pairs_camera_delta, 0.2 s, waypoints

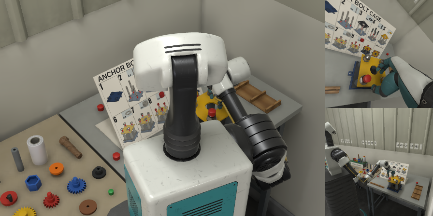R 188 -27 1581, 4 75 66, -26 -62 73, 42, tips 15 18 124, 23 75 126, 6 75 125, -10 41 66, -21 39 60. Base. Camera 1237, -2 -75 -66

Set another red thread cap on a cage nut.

position x=+29 y=-31 z=-8 rotation rx=+1.7 ry=+8.5 rz=+6.2 grip=+1 thumb thumb_x=+0 thumb_y=+0 thumb_z=+0 index index_x=+0 index_y=+0 index_z=+0 middle middle_x=+0 middle_y=+0 middle_z=+0 ring ring_x=+0 ring_y=+0 ring_z=+0 little little_x=+0 little_y=+0 little_z=+0 | base forward=+0 left=+0 turn_left=+0.0
